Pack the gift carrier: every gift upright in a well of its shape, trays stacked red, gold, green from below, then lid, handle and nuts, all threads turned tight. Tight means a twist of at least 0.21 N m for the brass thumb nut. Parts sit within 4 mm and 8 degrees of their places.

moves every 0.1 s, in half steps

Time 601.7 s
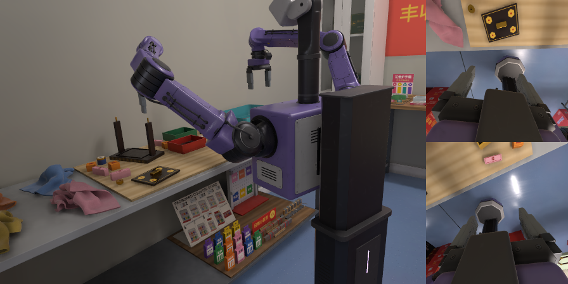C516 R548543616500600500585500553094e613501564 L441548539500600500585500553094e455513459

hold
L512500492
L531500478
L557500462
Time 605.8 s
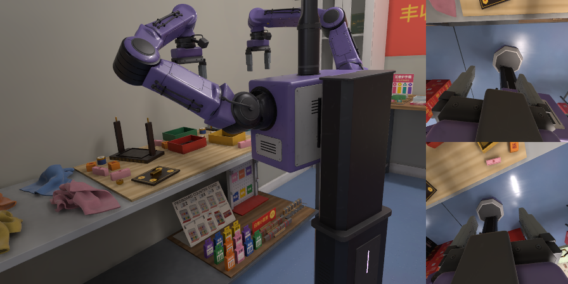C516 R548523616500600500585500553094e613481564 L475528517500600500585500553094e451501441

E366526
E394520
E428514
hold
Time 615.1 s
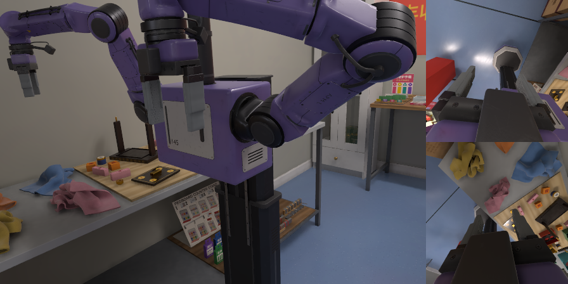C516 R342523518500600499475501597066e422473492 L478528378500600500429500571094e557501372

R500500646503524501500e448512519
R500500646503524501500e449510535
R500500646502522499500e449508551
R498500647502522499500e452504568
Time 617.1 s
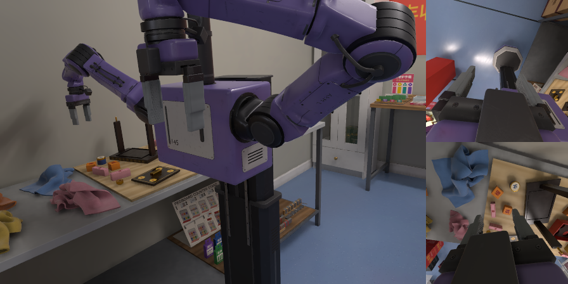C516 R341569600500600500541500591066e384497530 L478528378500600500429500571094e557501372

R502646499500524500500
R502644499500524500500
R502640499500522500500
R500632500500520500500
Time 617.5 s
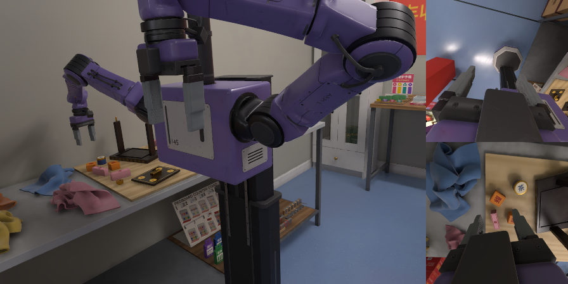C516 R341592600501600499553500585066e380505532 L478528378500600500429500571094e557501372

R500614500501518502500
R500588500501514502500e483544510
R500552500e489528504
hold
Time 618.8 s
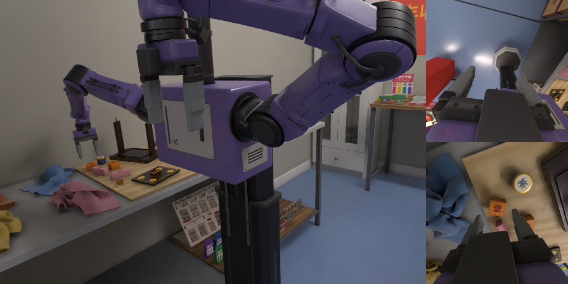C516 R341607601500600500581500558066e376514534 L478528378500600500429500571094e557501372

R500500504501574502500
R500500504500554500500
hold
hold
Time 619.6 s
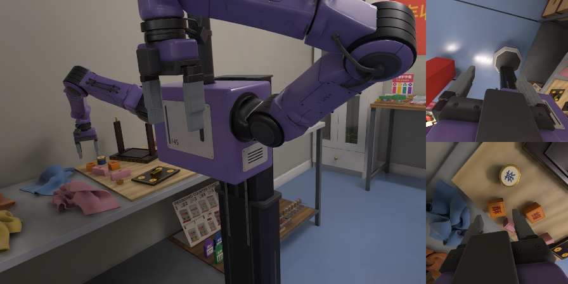C516 R341608601500600500596500527066e376515534 L478528378500600500429500571094e557501372

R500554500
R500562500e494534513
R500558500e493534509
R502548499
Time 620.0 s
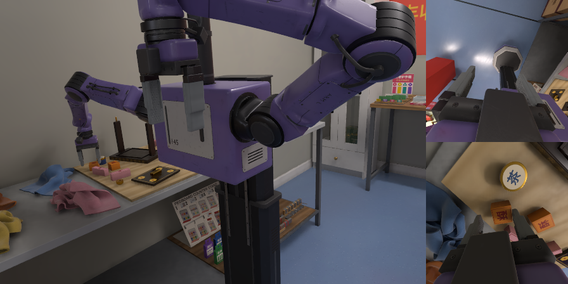C516 R341618601500600500596500527066e375520536 L478528379500600500429500571094e557501372

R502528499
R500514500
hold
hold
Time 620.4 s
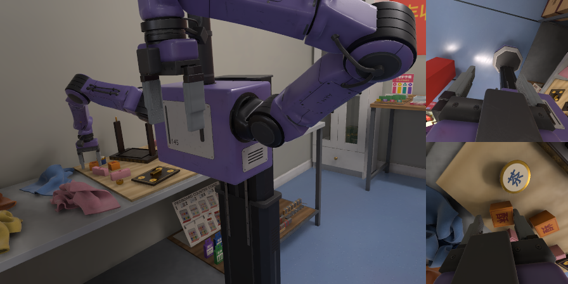C516 R341620601500600500596500527066e374522537 L478528378500600500429500571094e557501372

hold
R500480500
R500458500
R500436500
R503426501
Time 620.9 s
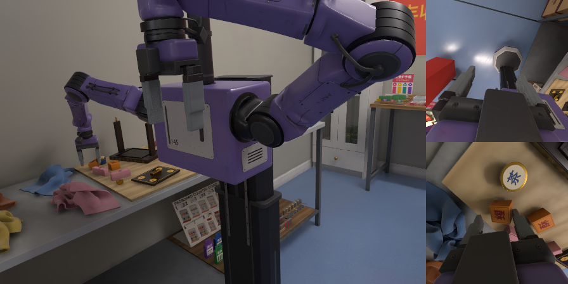C516 R341615601500600500596500527066e375520536 L478528379500600500429500571094e557501372

R511438510
R517458520500502500500
R517482520
hold
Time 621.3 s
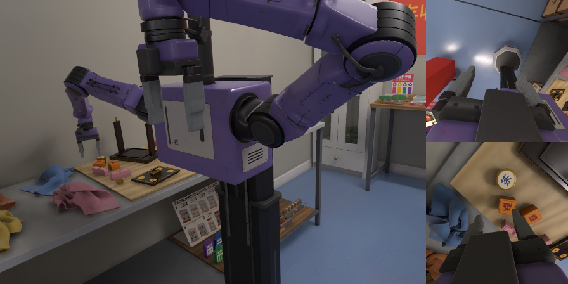C516 R343607604500600500596500526066e376515535 L478528378500600500429500571094e557501372

hold
hold
R502498499
hold
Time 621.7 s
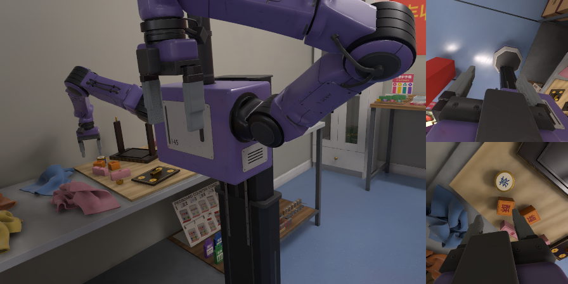C516 R343607604500600500596500526066e376515536 L478528378500600500429500571094e557501372

R508502502500510500500
R522508506500528500500
R532516507500542500500
R532524507500546500500
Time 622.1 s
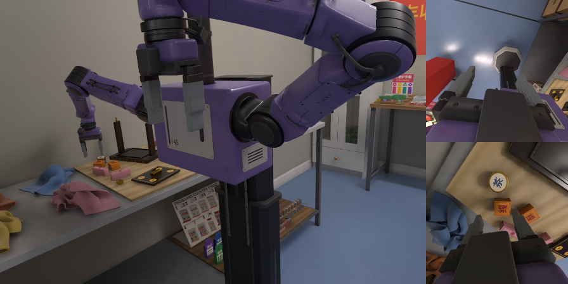C516 R346608605500600500599500515066e376515536 L478528378500600500429500571094e557501372

R524530505498538501500
R513534502
R505536501
R503538501
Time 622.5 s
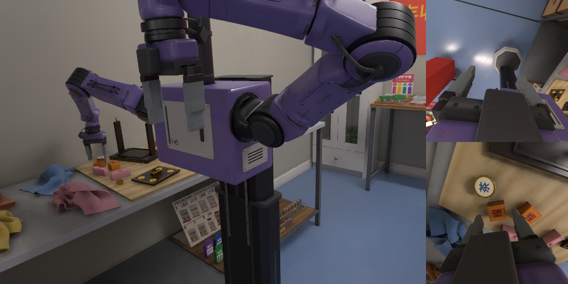C516 R349613605500600500600500498066e376517537 L478528378500600500429500571094e557501372

R500538500e495524507
R500536500
R500530500
R500518500
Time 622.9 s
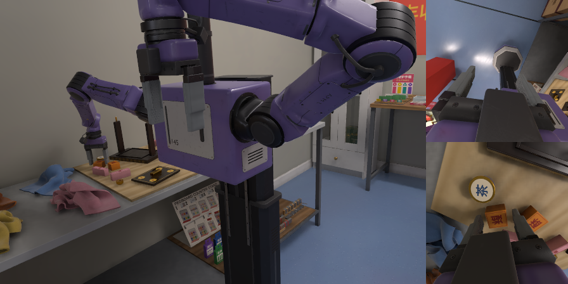C516 R349619606500600500600500498066e375521539 L478528378500600500429500571094e557501372

hold
hold
hold
R500500500500500500460
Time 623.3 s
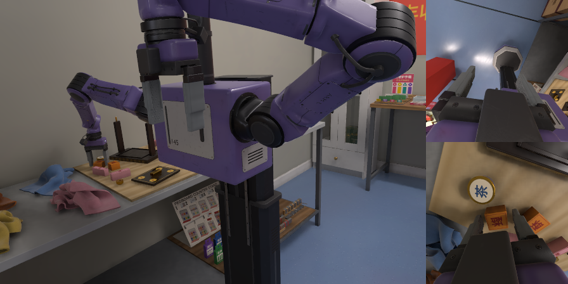C516 R349620605500600500600500498066e375521539 L478528378500600500429500571094e557501372

R500500500500500500460
R500500500500500500460
R500500500500500500490
R500500500500500500490
R500500500500500500490
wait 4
R500476500
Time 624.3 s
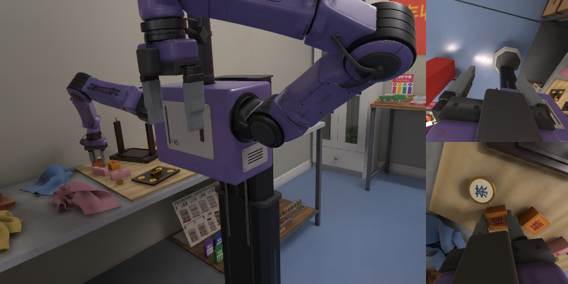C516 R349620605500600500600500498042e375521539 L478528378500600500429500571094e557501372

R502450499
R510420494500506500500
R527408487500512500500
R559424470500526500500
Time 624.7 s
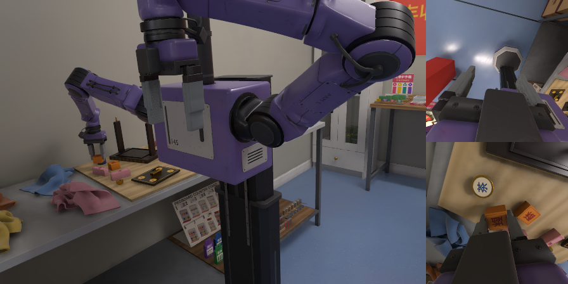C516 R350610605500600500600500496042e376515535 L478528379500600500429500571094e557501372

R588452456499536498500e506446439
R611478444499542498500e506454436
R618490440499546498500
R621496438499546498500
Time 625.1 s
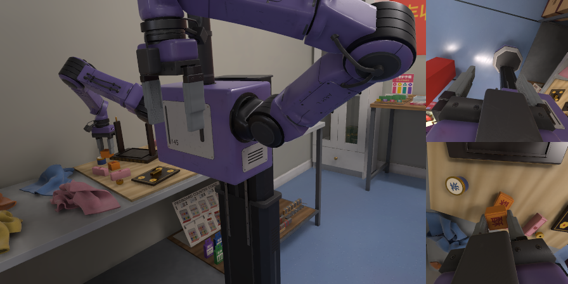C516 R366604597499600500597501475042e377507525 L478528378500600500429500571094e557501372

R621498438499546498500
R618500440499544498500e512472461
R611500444499542498500e510478466
R594500452499536498500
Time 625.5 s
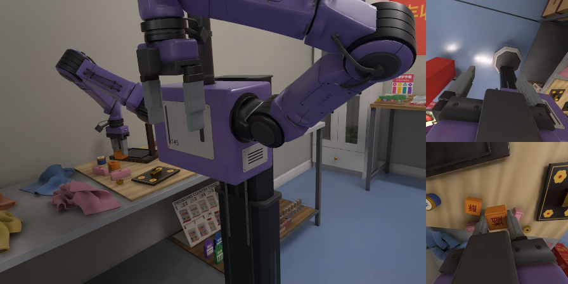C516 R385603588499600500587501451042e380501518 L478528378500600500429500571094e557501372

R574502461499530498500
R549502476
hold
hold
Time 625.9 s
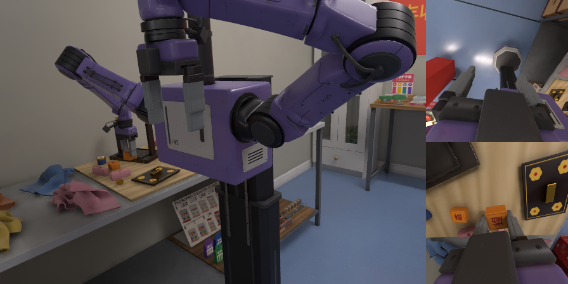C516 R395603583500600500580500440042e381499516 L478528378500600500429500571094e557501372

hold
hold
B498500500
B493500500
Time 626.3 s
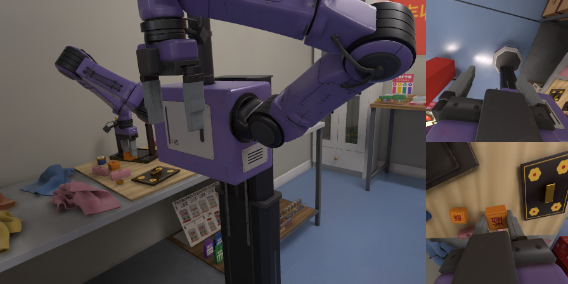C516 R395604583500600500580500440042e381499516 L478528379500600500429500571094e557501372

B486500500
B478500499
B470500499
B463500499
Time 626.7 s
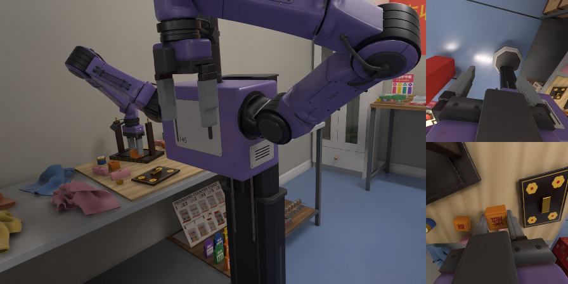C516 R402604590500600500580500440042e387499522 L484528385500600500430500571094e562501378

B456500500
B450500499
B444500499
B439500498
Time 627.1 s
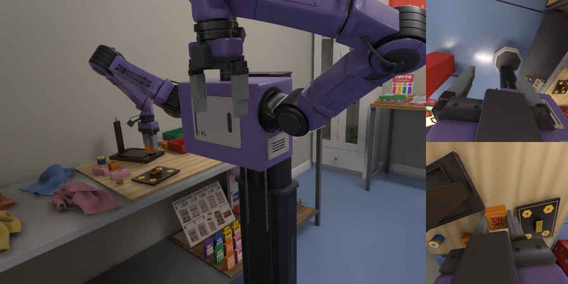C516 R418604605500600500580500440042e401499537 L499528400500600500430500571094e576501392

B434500498
B431500498
B428500498
B425500498
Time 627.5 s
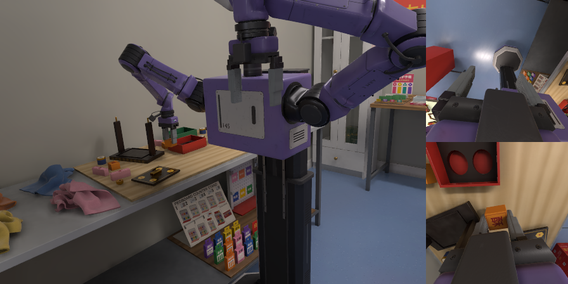C516 R439604626500600500579500439042e421499557 L519528421500600500430500571094e595501411

B423500498
B423500498
B424500498
B425500498
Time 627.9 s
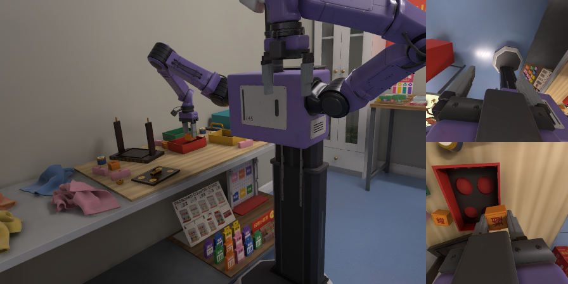C516 R462604648500600500579500439042e444499579 L541527443500600500430500572094e617501433

B427500498
B430500498
B433500498
B437500498
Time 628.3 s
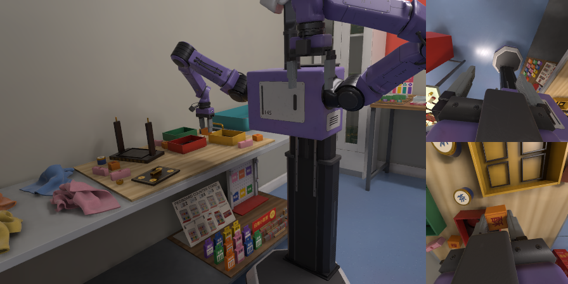C516 R483604669500600500579500438042e465499600 L561527463500600500431500572094e637501453

B442500498
B448500498
B454500499
B460500499
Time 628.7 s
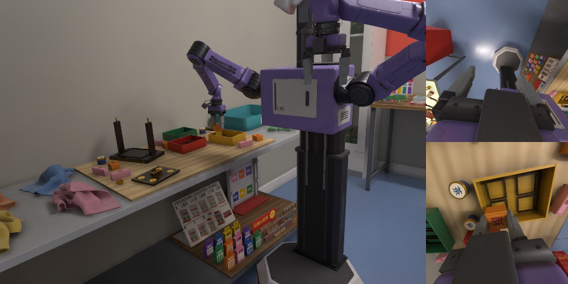C516 R498604683500600500578500438042e481499616 L576527477500600500431500572094e653501468

B467500499
B475500499
B483500500
B491500500
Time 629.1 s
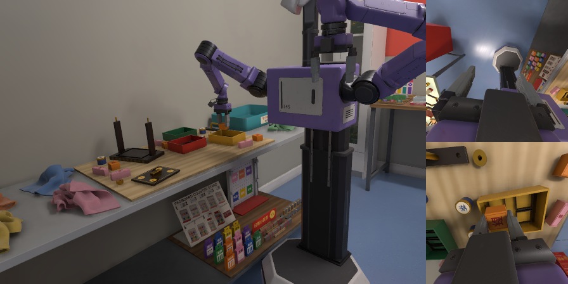C516 R505604690500600500578500438042e489499624 L583527484500600500431500573094e661501475

hold
hold
hold
hold
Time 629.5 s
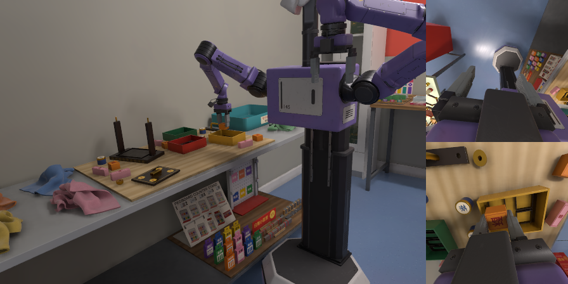C516 R505604690500600500578500438042e489499624 L582528484500600500431500573094e661501476

hold
hold
hold
hold
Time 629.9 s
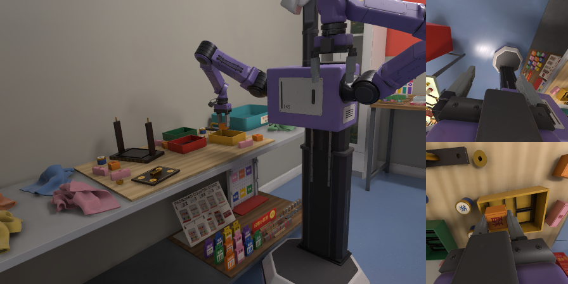C516 R505604690500600500578500438042e489499624 L582528484500600500431500573094e661501476

hold
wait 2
R497514495
R496528490
R496546490
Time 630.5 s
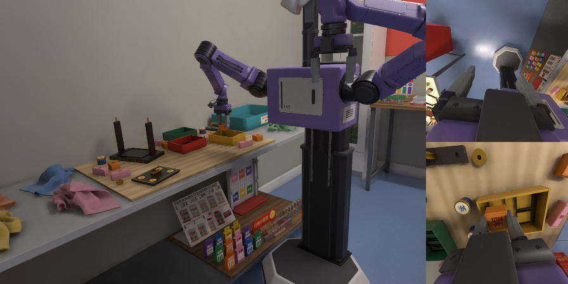C516 R505605690500600500578500438042e489500625 L583528484500600500431500573094e661501476

R499552494
R499554498
R500548500
R500538500
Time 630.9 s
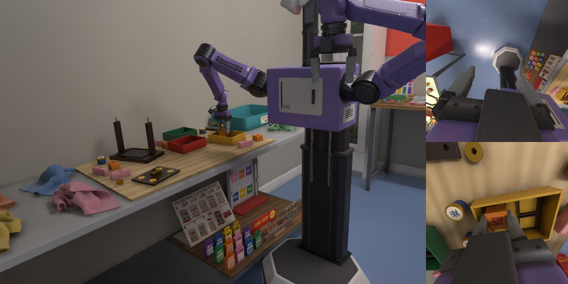C516 R505614689500600500578500438042e488502629 L582528484500600500431500573094e661501476

R500528500
R500516500
R500508500
hold
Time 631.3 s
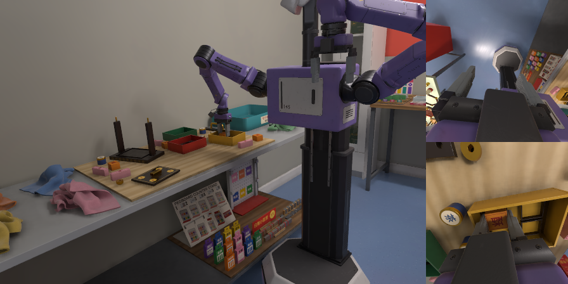C516 R505618689500600500578500438042e487504632 L582528484500600500431500573094e661501476

hold
hold
R500500500500500500510
R500500500500500500509
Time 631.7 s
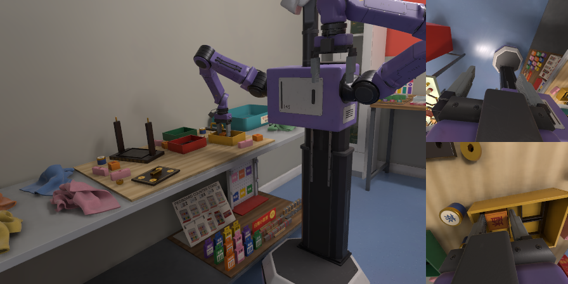C516 R505618689500600500578500438052e487504632 L583528484500600500431500573094e661501476

hold
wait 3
R500474500
R496450500500498500500e504484465
R469428500500486500500e507478446
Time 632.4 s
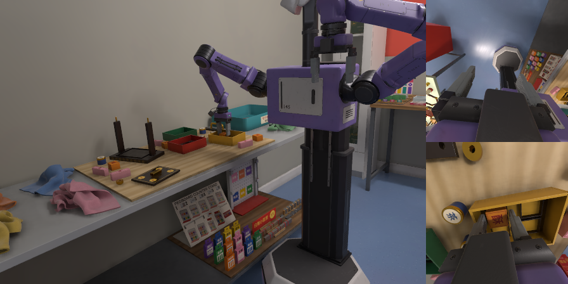C516 R504615689500600500578500438051e488502630 L582527484500600500431500573094e661501476

R440426502500472500500e506480442
R404436505500458500500e504486450
R382450507500452500500e501496464
R372462509500448500500
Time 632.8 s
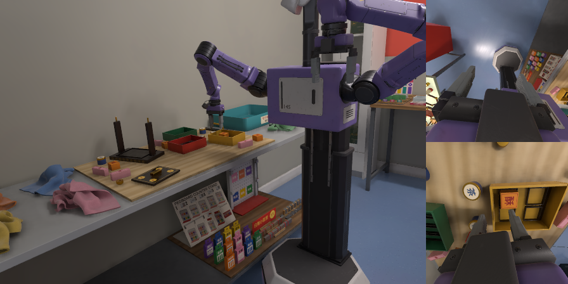C516 R492604690500600500589500454051e489500621 L583528484500600500431500573094e661501476

R366466508500448500515
R366466508500446500500
R366466508500446500500
R370468508500448500500e490518514
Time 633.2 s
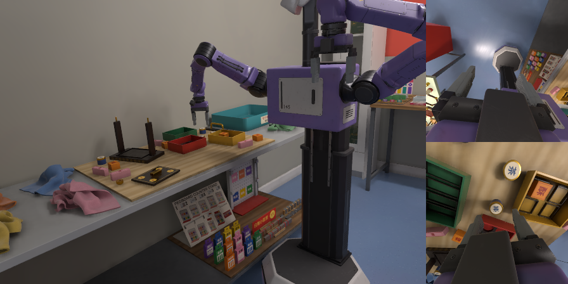C516 R470598691501600500599499483066e488501620 L583528484500600500431500573094e661501476

R378472508500452500500e488520519
R395476506501460502500e488520519
R418480504499468503500
R450486503499480503500
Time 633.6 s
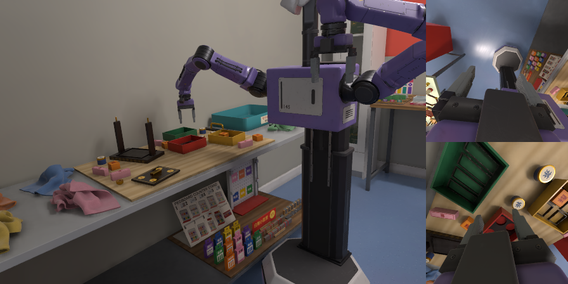C516 R451594692501600500600499508066e486504623 L582528484500600500431500573094e661501476

R475492501
hold
hold
hold
hold
